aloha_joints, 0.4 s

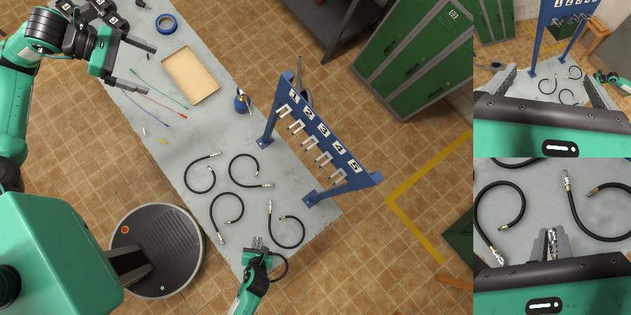R joints -3 41 -19 104 -125 51 -29, 511 -279 102, 44 45 -78, 71 -70 0, 15. L joints 57 63 -19 126 -90 73 19, 528 253 666, 61 -60 -52, -64 -76 11, 110. Torso joints 834. Camera 478 -174 1288, 14 18 -97, 80 -60 0
[0.999, 1.101, -0.339, 2.201, -1.567, 1.280, 0.329, 1.00, -0.051, 0.710, -0.328, 1.814, -2.188, 0.882, -0.510, 0.13, 0.834]

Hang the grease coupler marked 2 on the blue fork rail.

[1.001, 1.101, -0.339, 2.200, -1.566, 1.281, 0.329, 1.00, -0.118, 0.785, -0.185, 2.033, -2.132, 0.860, -0.413, 0.00, 0.833]
